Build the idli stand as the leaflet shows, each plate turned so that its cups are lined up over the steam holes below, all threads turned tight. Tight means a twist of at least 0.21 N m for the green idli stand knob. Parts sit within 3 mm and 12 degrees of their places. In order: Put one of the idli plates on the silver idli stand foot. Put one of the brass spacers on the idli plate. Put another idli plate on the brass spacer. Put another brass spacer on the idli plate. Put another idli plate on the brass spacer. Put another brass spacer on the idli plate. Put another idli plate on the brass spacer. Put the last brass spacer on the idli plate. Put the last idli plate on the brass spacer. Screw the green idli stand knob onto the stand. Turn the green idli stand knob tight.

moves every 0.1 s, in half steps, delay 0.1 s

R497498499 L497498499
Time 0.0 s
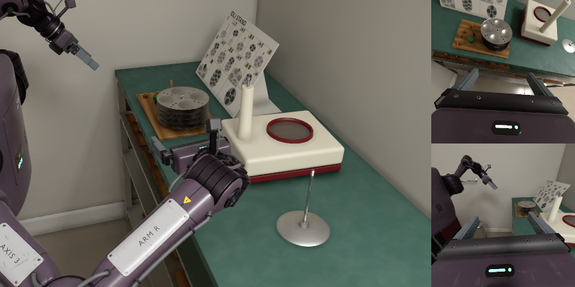C531 R488632478457509590590498543110e456645370 L417642593566573518539486409110e311629558

R497494499 L497494499
R499480498e501482502 L499480498e501480502
R499464498e501464502 L499464498e502464504
R496452497e501454502 L496452497e502454504
R496450497e503454501 L496448497e502452504
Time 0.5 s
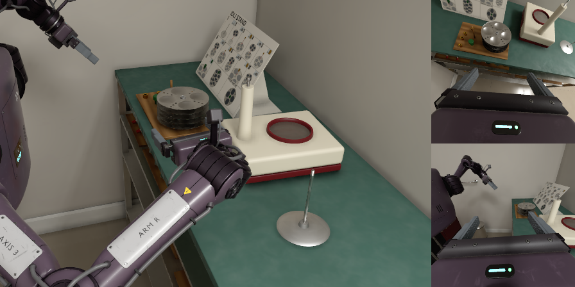C531 R488626478457509590590498543110e456641371 L417636593566573518539486409110e312624558

R497454499e503456501 L499454498e502456504
R499460498e501460502 L499460498e501460502
R499472498e498462501 L499470498e499466498
R497486499 Le498478496
hold
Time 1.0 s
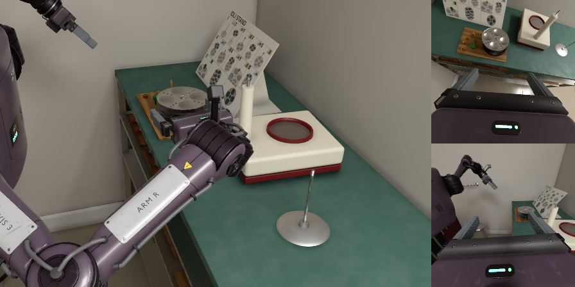C531 R488616478457509590590498543110e456630371 L417625593566573517539486409110e312613558

hold
hold
L497498499
B500501499
B502507490
B506519473
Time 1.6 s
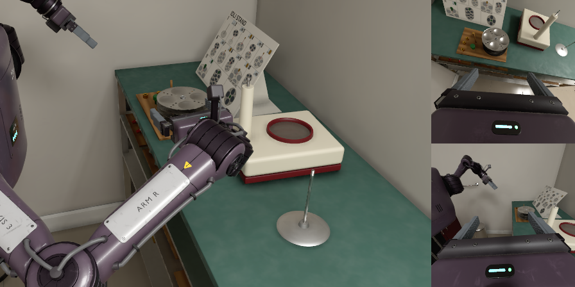C531 R488616478457509590590498543110e456629371 L417626593566573517539486409110e311612558

B510530456
B513538446
B515541442
B514539446
B511531455
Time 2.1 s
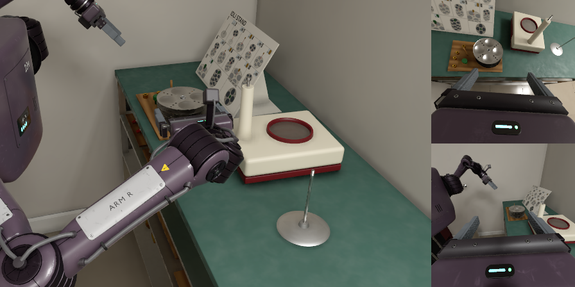C531 R492616476472509596596498528110e442629375 L441626601568573506524486404110e331612584

B507519471
R494498488 B502507489
hold
hold
hold
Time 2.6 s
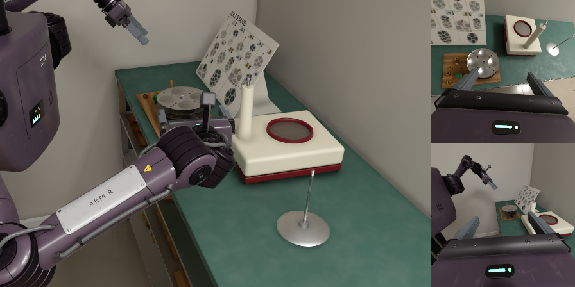C531 R494616473482509598598498519110e434629378 L455626603568573500515487402110e343612597

hold
hold
hold
hold
hold
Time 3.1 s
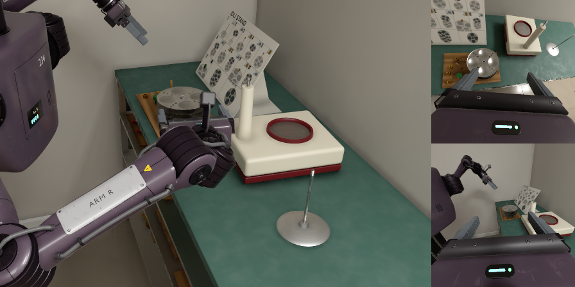C531 R494616474481509598598498519110e435629379 L455626604568573500515486402110e343612597

hold
L520504517502494499460
L544510533504488500460
L563516546504482500460
L570526551506476499500
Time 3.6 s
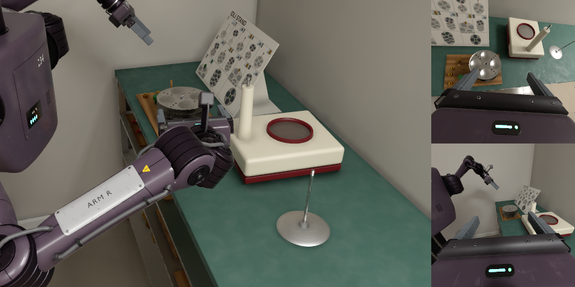C531 R493616474482509598598498519110e435629379 L459627607568573504519488403110e347610600

L554544539508470498500
L533560521508466498460
L520568512506464499460e530490523
L517572511506464499469e542488528
L519572519507464501500e559484535
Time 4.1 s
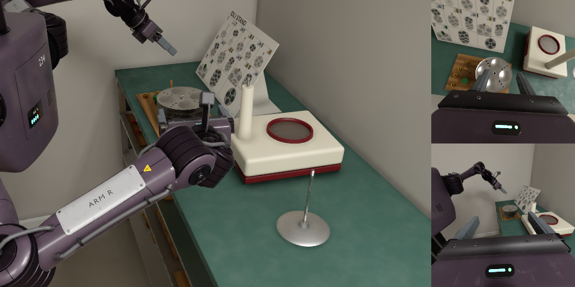C531 R493616474482509598598498519110e435629379 L473641616563573527546493411053e357604609

L520572526505466502500
L520572526505466502500
L519568524505466502500
L516560521505470502500
L512550519503474501500
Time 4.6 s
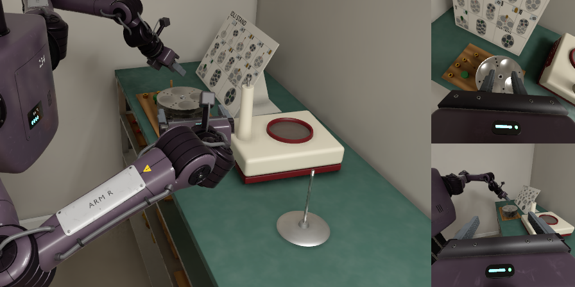C531 R494616474482509598598498519110e435630379 L479661623550572549572498431036e376600618

L507536514503480501500
L506524508503488501500
L502512504503492501500
L498504501
hold
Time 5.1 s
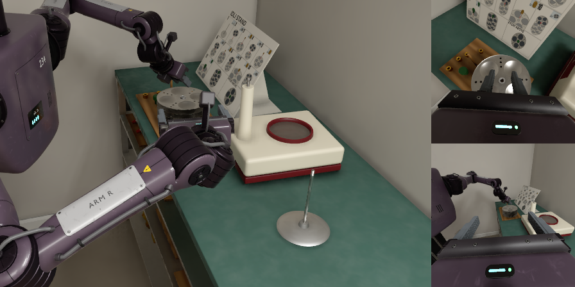C531 R494616474482509598598498519110e435630378 L482671627540571559583500444036e391602622

hold
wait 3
L497496499
hold
hold
L496498497
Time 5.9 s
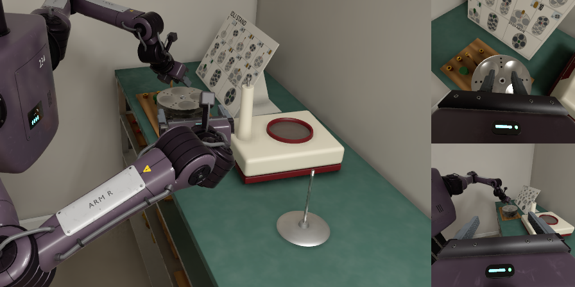C531 R493616474481509598598498519110e435630378 L482671627540571559583500444036e391602622

hold
L497502499
L498516501
L500532500
L500538500
L500538500
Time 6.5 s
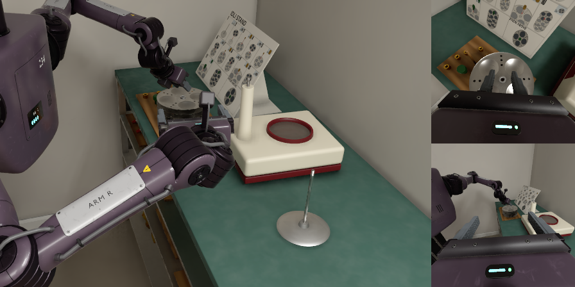C531 R493616474482509598598498519110e435630378 L482676627540571559583500444036e392602622

L500528500499500498500
L497518499
L497508499
hold
hold
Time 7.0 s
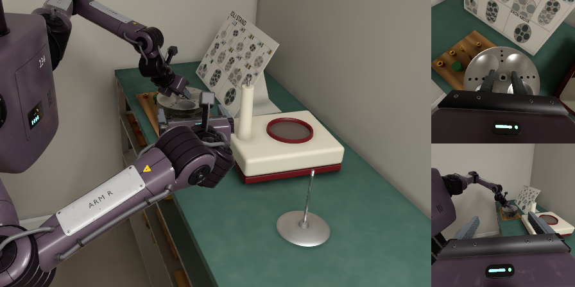C531 R493616474481509598598498519110e435630378 L482682627540571559583500444036e393602622

hold
L496498497500500500464
hold
hold
hold
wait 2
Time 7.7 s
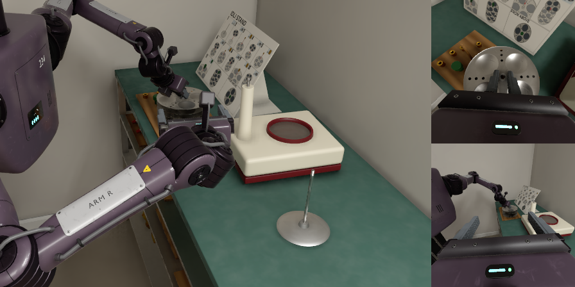C531 R493616474481509598598498519110e435630378 L482682627540571558583500444018e393602622

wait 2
L499488498
L499470498
L497462499
L497466499
L497476499
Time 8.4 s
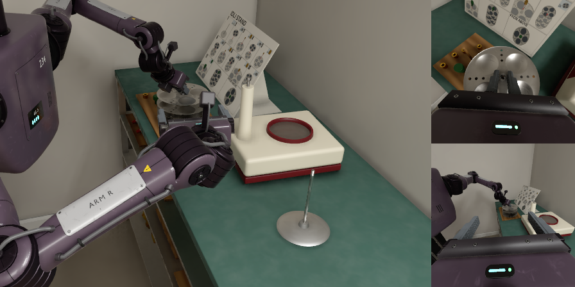C531 R494616474481509598598498519110e435630378 L482677627540571558583500444018e392601622

L497488499
hold
hold
L521482496500510500500
L544464493500520500500e503508501
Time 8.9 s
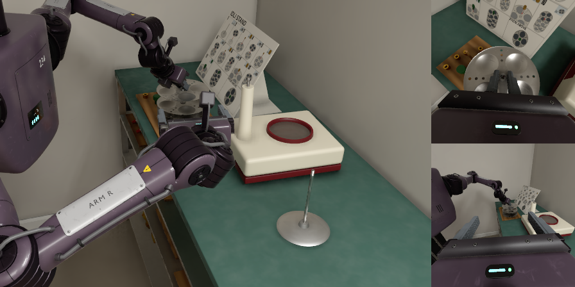C531 R494616474481509598598498519110e435630378 L482675627540571558583500444018e392601622

L561450491500528500500e505510502
L571442490502534499500e511506503
L575438488500534500500e518508500
L577436482499534498500
L576438476499536498500
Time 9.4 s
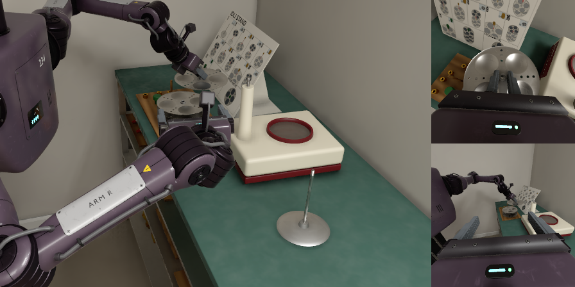C531 R494616474482509598598498519110e434629378 L502660625555571544562500422018e395604622

L575438470501536497500
L575436463502536499500
L576436456500536500500
L572438449499534498500
L569438441501532497500
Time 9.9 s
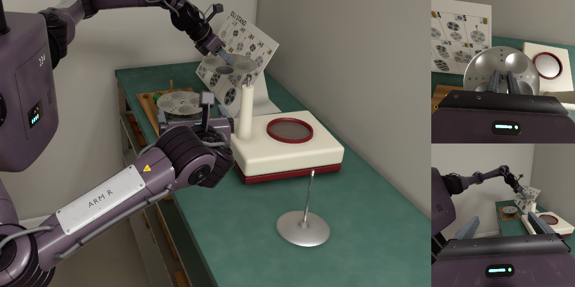C531 R494616474482509598598498519110e434629378 L522645617566571524535500406018e406605622

L565440434500530500500
L564444428500530500500
L559448424499528498500
L555450419499526498500
L549456413502524499500e576486465
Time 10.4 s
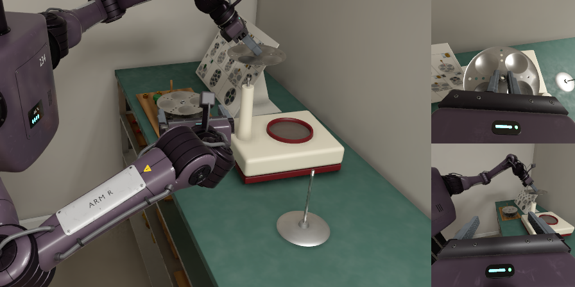C531 R494616474482509598598498519110e434629378 L541630598570571503506499400018e426605618

L547464408502524499500e573482462
L542472403500526500500e563486460
L537484397499526498500
L528498398499524498500
L520512395500524500500
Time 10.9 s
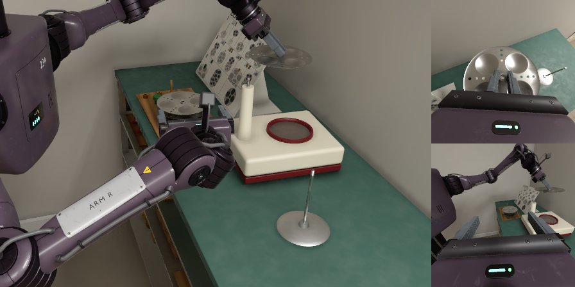C531 R494616474482509598598498519110e435630378 L554622572569571487481500402018e444602608

L510530398500524500500
L501542402500520500500
L490552408500518500500
L484560414499516498500
L481564417499514498500
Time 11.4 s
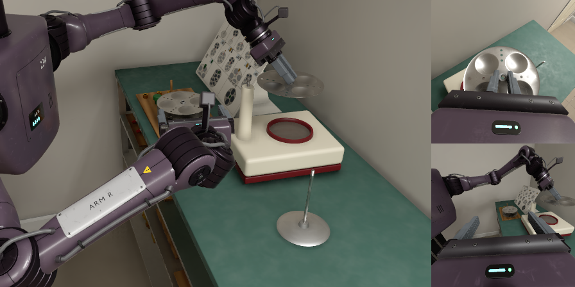C531 R494616474481509598598498519110e435630378 L557632545564572473461500408018e452605601

L480564423500514500500
L482558431500512500500
L486548442500510500500
L487536457500508500500
L490522472500506500500
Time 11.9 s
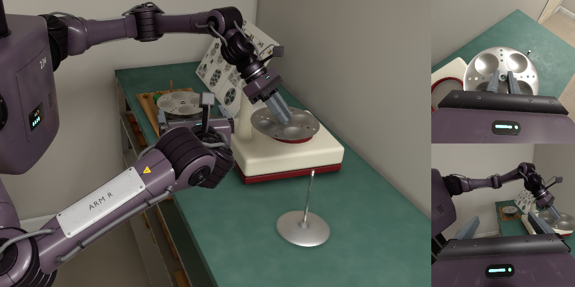C531 R494616474481509598598498519110e434630378 L553649524561572465450500413018e456612597

L492510484
L495504494
hold
L497498499
hold
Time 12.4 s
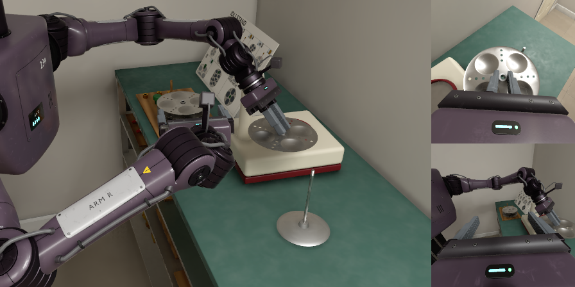C531 R494616474481509598598498519110e434630378 L552653520560572464448500415018e456614596

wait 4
L496498502
hold
hold
hold
L509496479
L521496458
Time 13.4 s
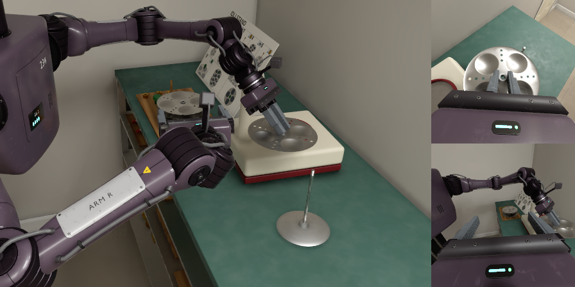C531 R493616474481509598598498519110e434630378 L552653520560572464448500415018e456614596

L532496436
L538494426
L539494423
L536494427499500498500
L530496437
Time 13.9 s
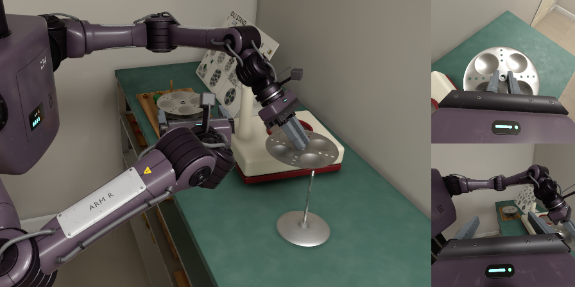C531 R494616473481509598598498519110e435630378 L562653501559572464448500415018e467613580

L521504453
L511512474
L504514491
L498510501
L496504502
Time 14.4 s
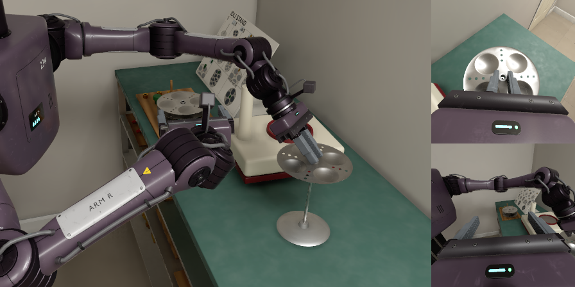C531 R494616473481509598598498519110e434630378 L567655492560571463448500415018e472613569

L496500502
hold
hold
hold
L498504501
L498514501
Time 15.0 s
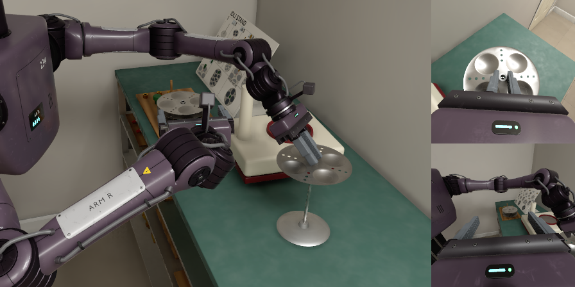C531 R494616473482509598598498519110e434630378 L567656492560571463448500415018e471614569

L498526501
L498538501
L498558501
L496572502
L496580502
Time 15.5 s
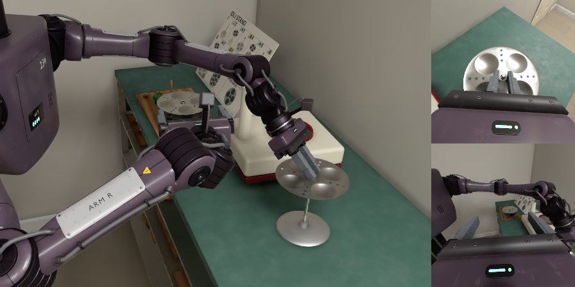C531 R493616473482509598598498519110e434630378 L567668491559572463448500415018e471618569

L496580502
L496578502
L497574504
L496562502
L496550502
